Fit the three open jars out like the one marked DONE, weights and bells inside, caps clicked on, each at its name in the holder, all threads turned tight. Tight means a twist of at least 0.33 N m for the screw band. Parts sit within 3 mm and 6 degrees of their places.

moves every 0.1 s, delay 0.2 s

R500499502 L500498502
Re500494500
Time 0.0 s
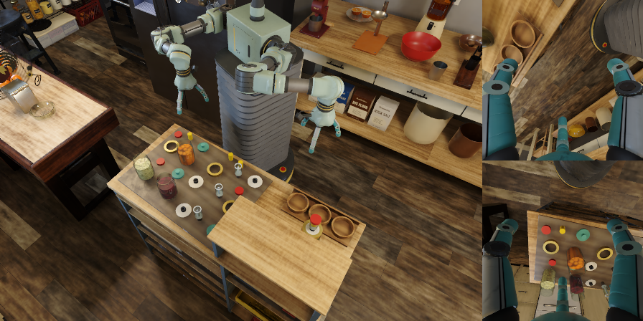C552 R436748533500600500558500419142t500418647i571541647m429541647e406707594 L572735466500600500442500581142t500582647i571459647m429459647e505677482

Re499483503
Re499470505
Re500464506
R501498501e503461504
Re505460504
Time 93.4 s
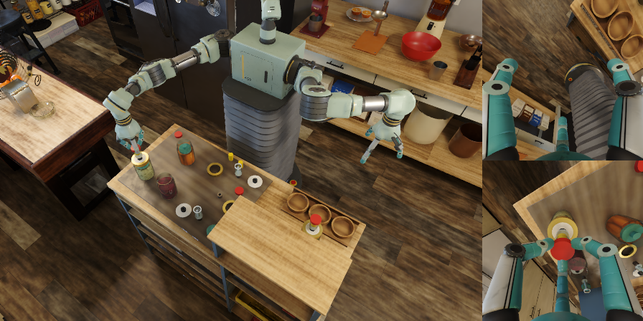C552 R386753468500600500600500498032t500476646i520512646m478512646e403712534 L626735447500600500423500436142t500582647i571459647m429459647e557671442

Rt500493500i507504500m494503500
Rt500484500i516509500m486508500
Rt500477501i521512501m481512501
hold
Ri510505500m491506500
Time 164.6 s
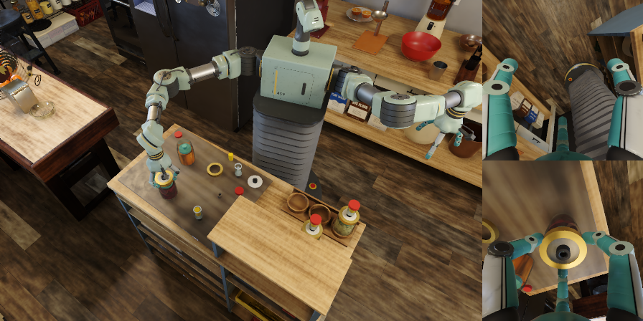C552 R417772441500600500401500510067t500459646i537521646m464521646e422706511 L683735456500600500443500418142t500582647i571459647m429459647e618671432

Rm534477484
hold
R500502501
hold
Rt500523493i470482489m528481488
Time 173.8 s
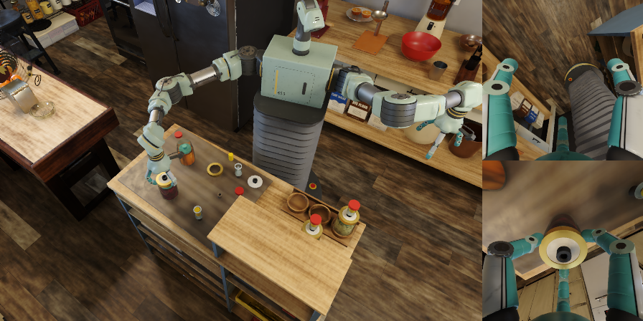C552 R417773441500600500484500401067t500459646i540517645m467522645e422715511 L683735456500600500443500418142t500582647i571459647m429459647e617671432

R499513501501506500500
R499513501501506500500
R498500500500500500500
hold
hold
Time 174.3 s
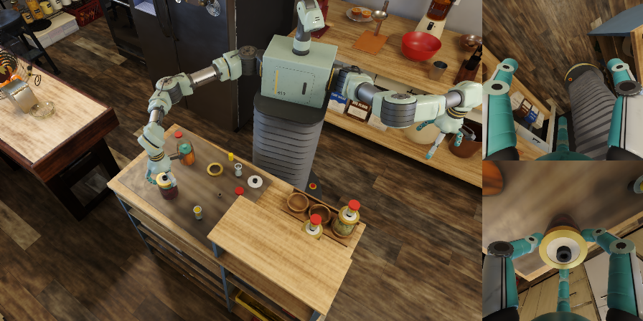C552 R417773441500600500478500402067t500459646i540516645m467522645e422715511 L684735456500600500443500418142t500582647i571459647m429459647e617671432

hold
hold
Rt500529491i463482485m533480485
R499500502t500514497i481491496m517490495
R499498502t500499500i500500501m500500501
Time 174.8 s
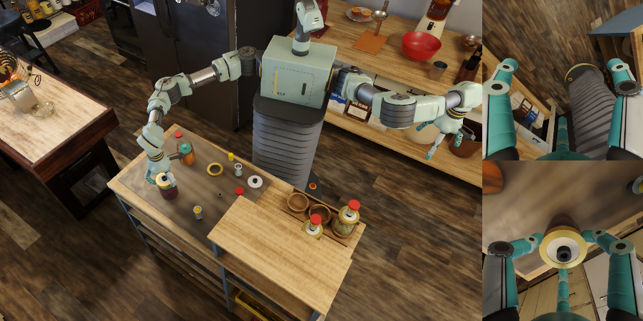C552 R417773440501600500480500402067t500459646i539518646m466522646e422715511 L683735455500600500443500418142t500582647i571459647m429459647e618671432

Rt500498500i501501500m499501500
Rt500498500i502501500m498501500
R500498502t500497500i502502500m497501500
R500497501t500492500i505505500m492504500
R501492501i504507500m492503500
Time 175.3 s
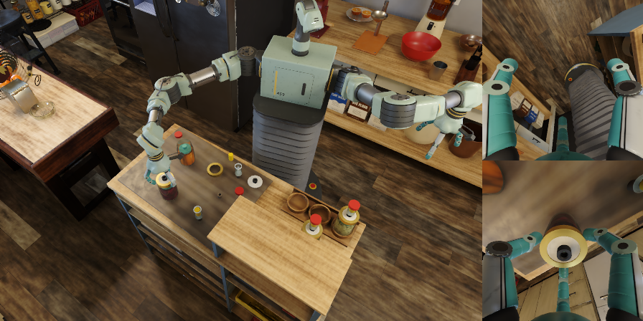C552 R417773440500600500479500402073t500456646i543519646m465523646e422714511 L683735455500600500443500418142t500582647i571459647m429459647e618671432

R501487501i502506500m493502500
R501480501i499503500
R500478501
R500482501
hold
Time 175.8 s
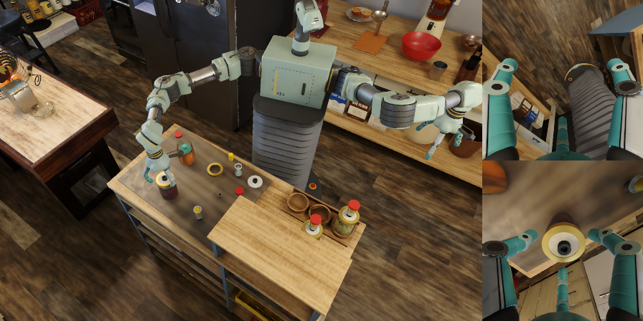C552 R417768441500600500479500402087t500448646i546526646m456526646e422713512 L683735455500600500443500418142t500582647i571459647m429459647e618671432

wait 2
R501499501
hold
R501496501t500509500i492496500m508496500
R501491502t500513500i489494500m511494500
R503487502500499500500t500512500i489494500m510494500
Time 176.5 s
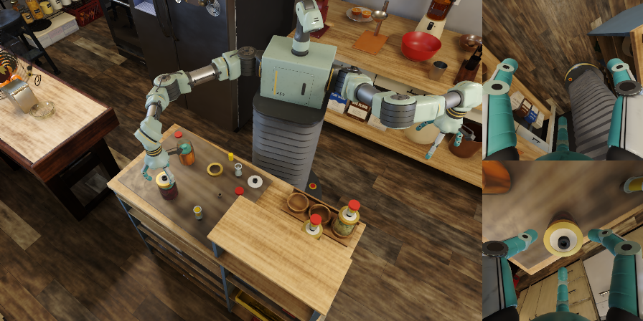C552 R417765440500600500479500402087t500448646i545526646m456526646e422710511 L683735455500600500443500418142t500582647i571459647m429459647e618671432

R509488502500497500500t500511500i490494500m510494500
R518491502500494500500t500506499i491495498m508495498
R528495502500490500500t500501500i498499500m502499500
R539497502500486500500t500504500i494496499m506497499
R548498502500483500500t500515496i483490494m517490494
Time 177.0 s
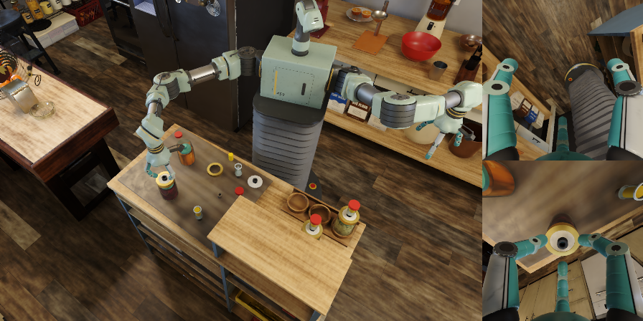C552 R420762441500600500483500401053t500465646i530517646m470517645e422709511 L683735455500600500443500418142t500582647i571459647m429459647e618671432

R556499502500480500500t500503500i496498500m504498500
R561499502500479500500t500496501i505503502m495502502
R563499503501478500500t500492503
R563499503501478500500m494503502
R563500503500477499500
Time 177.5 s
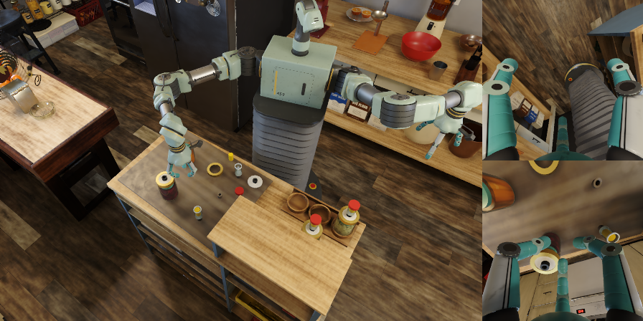C552 R441761441499600499509500400044t500468646i526515646m475515646e422708510 L683735456500600500443500418142t500582647i571459647m429459647e618671432

R563503502500477499500
R563508503500477499500
R562514503500478500500e519514472
R560521503500479500500e522520470
R557528503500480500500e524528471
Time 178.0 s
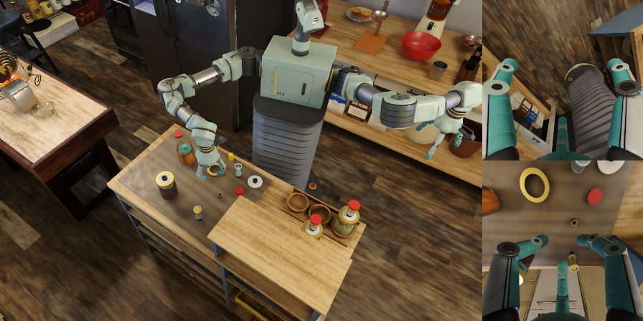C552 R468763442500600500541500409051t500466647i529517647m471517647e427709502 L683735455500600500443500418142t500582647i571459647m429459647e618671432

R550535502500482499500e523530475
R542539502500485499500e522534480
R531540502500489499500e519535486
R521538503500492500500
R512532502
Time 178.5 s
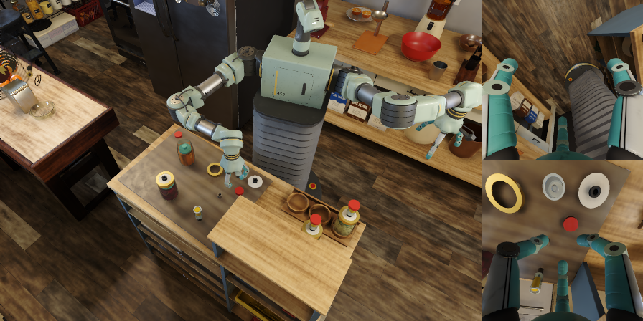C552 R489777443500600500564500423051t500466647i529517647m471517647e437718491 L683735455500600500443500418142t500582647i571459647m429459647e618671432

R506525502
R503516502
R501508502
hold
hold
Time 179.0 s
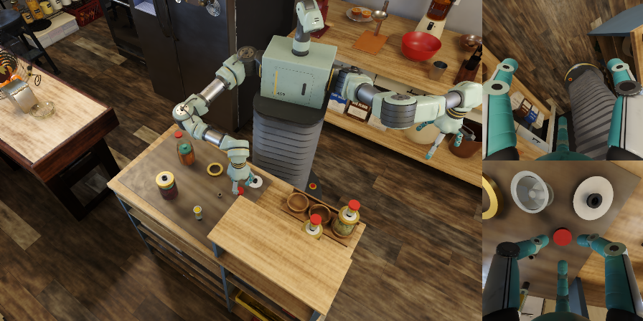C552 R494789443500600500568501426051t500466647i529517647m471517647e441729489 L683735455500600500443500418142t500582647i571459647m429459647e618671432

R499499501500499500500
hold
hold
hold
hold
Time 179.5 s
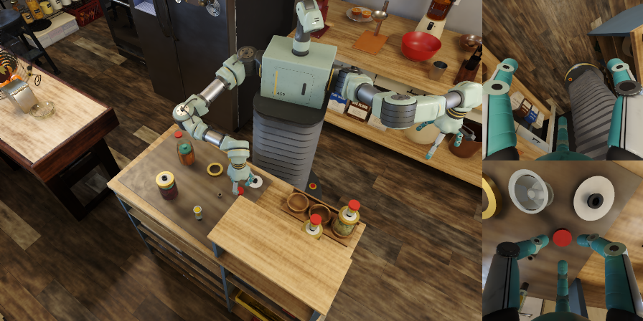C552 R494789443500600500568501427051t500466647i529517647m471517647e441730489 L683735455500600500443500418142t500582647i571459647m429459647e618671432

hold
hold
R499499502
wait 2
R499505501
R499512501
R500520501
R500523501
R500522501
R500517501
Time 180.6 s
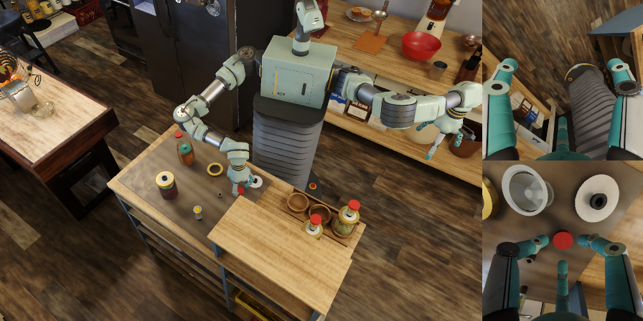C552 R494792443500600500568501427051t500466647i529517647m471517647e441732489 L683735455500600500443500418142t500582647i571459647m429459647e618671432

R500510501
hold
hold
hold
Rt500505500i496498500m504498500
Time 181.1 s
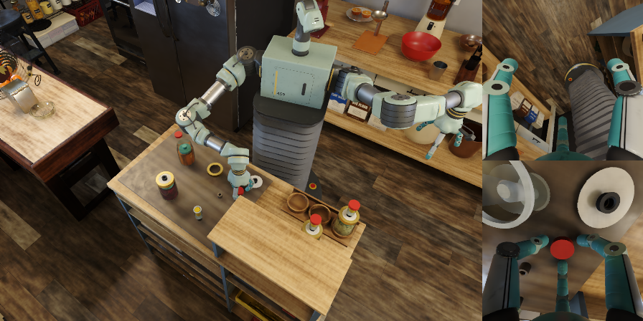C552 R494799443500600500568500427051t500466647i530517646m471516647e442737490 L683735455500600500443500418142t500582647i571459647m429459647e618671432

hold
Rt500505500i496498500m505498500
Rt500505500i496498500m504498500
Rt500505500i496498500m504498500
Rt500505500i496498500m504498500
Rt500506500i496498500m504498500
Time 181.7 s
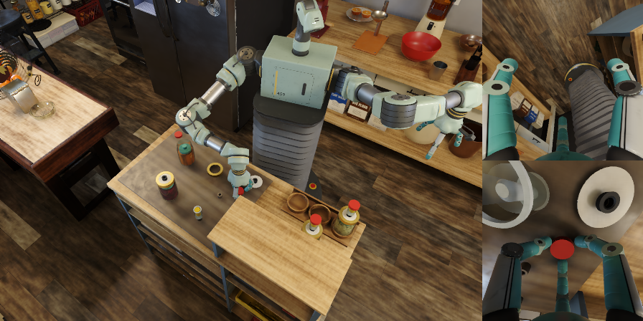C552 R494799443500600500568500427041t500472647i526515646m475514647e442737490 L683735455500600500443500418142t500582647i571459647m429459647e618671432

Rt500502500i499499500m501499500
Rt500511495i486492494m514492494
Rt500521489i473484484m527484484
Rt500528484i466480476m534480476
Rt500526485m533482477
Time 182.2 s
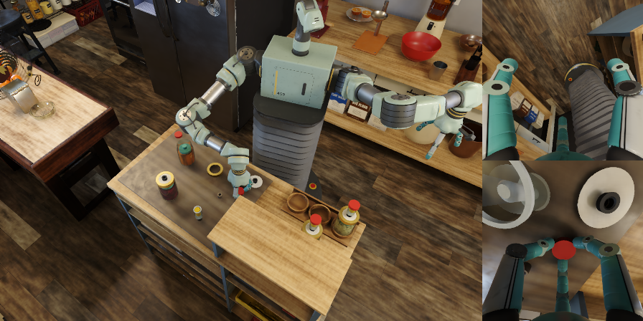C552 R494799443499600500568501427033t500477646i523513646m478512646e442737490 L683735455500600500443500418142t500582647i571459647m429459647e618671432

R499496502t500525486
R499491502
R498483500m534484478
R497474499500499500500
R493466496500496500500e496480496
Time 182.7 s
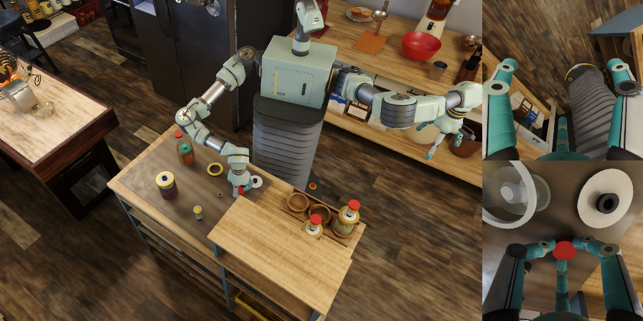C552 R494798443500600500568501427031t500479645i522513646m479511646e442737490 L683735455500600500443500418142t500582647i571459647m429459647e618671432

R487459491500491500500e495478497
R479458486500487499500
R473459480500482500500
R468466477500480500500
R467473475500478500500
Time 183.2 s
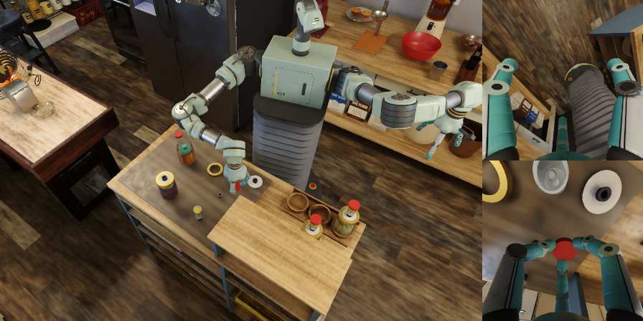C552 R489784439500600500575500434031t500479645i522513646m479511646e440728489 L683735455500600500443500418142t500582647i571459647m429459647e618671432

R466481475500478500500t500524487i466481477m534485478
R466488475500478500500
R466493475499478500500
R466496475499478500500
R466498476499477500500
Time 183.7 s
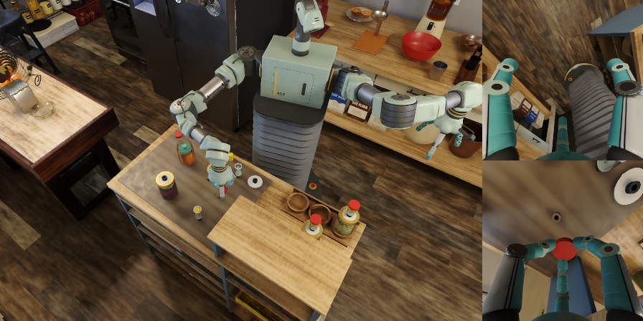C552 R476775428500600501592500461031t500479645i523513646m479512646e439723488 L683735455500600500443500418142t500582647i571459647m429459647e618671432

R466499476500477501500
R467499476500478501500
R469499477499480501500
R472499480499482500500
R476501484499484500500
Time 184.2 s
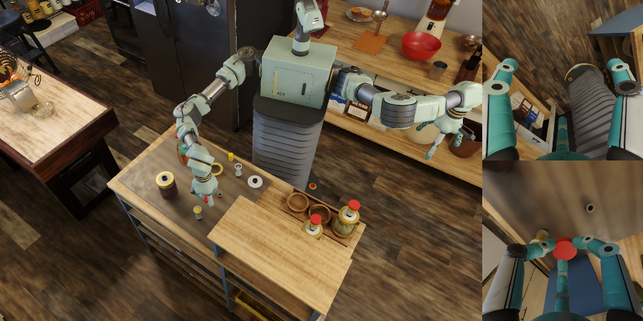C552 R462774417500600501600500492031t500479645i523513646m479512646e443725485 L683735455500600500443500418142t500582647i571459647m429459647e618671432

R481502488499487500500i465482477m535485477
R486505492499491501500
R492504495499494501500
R496503498
R498500500
